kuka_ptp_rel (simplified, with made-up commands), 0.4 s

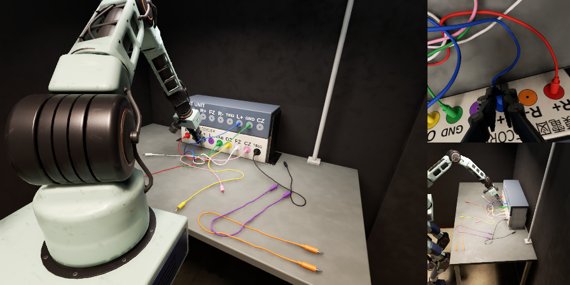R joints -26 54 -15 85 -24 13 53, 725 124 56, 54 -12 -83, 19 98 -2, 10. Torso joints 345. Base. Camera -157 -224 444, 88 28 -39, 31 -95 3

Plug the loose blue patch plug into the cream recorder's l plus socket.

PTP_REL {A1 0.82, A2 1.28, A3 0.13, A4 -2.42, A5 0.01, A6 0.24, A7 -0.38}
GRIP(0.0)
